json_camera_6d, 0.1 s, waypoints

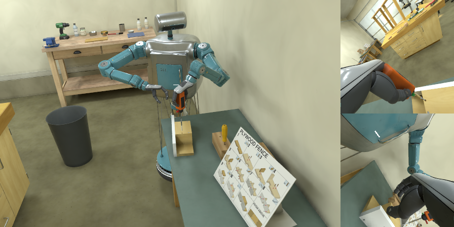R -50 -93 2020, 46 89 0, 87 -45 -21, 40, tips 15 20 125, 21 74 125, 4 75 125. L 59 -59 1700, 3 87 50, 88 -26 39, 34, tips 27 -22 124, 19 -72 125, 4 -69 124. Base. Camera 1055, -8 -88 -47
{"right": {"position": [-0.050, -0.093, 2.020], "rotation": [0.181, -0.099, 0.979, 0.867, -0.454, -0.206], "gripper": 0.040, "thumb": [0.015, 0.020, 0.125], "index": [0.021, 0.074, 0.125], "middle": [0.004, 0.075, 0.125]}, "left": {"position": [0.059, -0.059, 1.700], "rotation": [-0.471, -0.424, 0.773, 0.881, -0.260, 0.395], "gripper": 0.034, "thumb": [0.027, -0.022, 0.124], "index": [0.019, -0.072, 0.125], "middle": [0.004, -0.069, 0.124]}, "base": [0.000, 0.000, 0.000]}

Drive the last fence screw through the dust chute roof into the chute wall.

{"right": {"position": [-0.050, -0.093, 2.020], "rotation": [0.169, -0.100, 0.981, 0.865, -0.461, -0.196], "gripper": 0.039, "thumb": [0.015, 0.020, 0.124], "index": [0.021, 0.075, 0.125], "middle": [0.004, 0.074, 0.125]}, "left": {"position": [0.057, -0.052, 1.705], "rotation": [-0.474, -0.417, 0.775, 0.880, -0.260, 0.398], "gripper": 0.019, "thumb": [0.027, -0.044, 0.118], "index": [0.020, -0.056, 0.121], "middle": [0.004, -0.064, 0.123]}, "base": [0.000, 0.001, -0.001]}
